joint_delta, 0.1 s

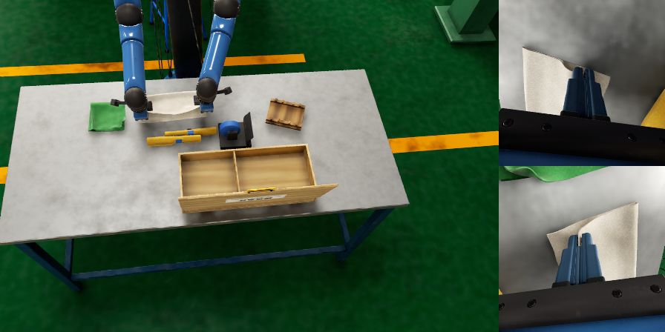R joints 2 26 54 0 -103 -91, 492 -228 893, -39 0 -92, -92 0 39, 4. L joints -22 32 45 8 -95 -69, 491 22 893, -34 -1 -94, 94 -1 -34, 2. Torso joints 836. Base. Camera 1534 -88 2312, -46 15 -88, 18 98 8

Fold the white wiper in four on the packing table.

R500552391499526500496 L501529436496530495498 B500500500
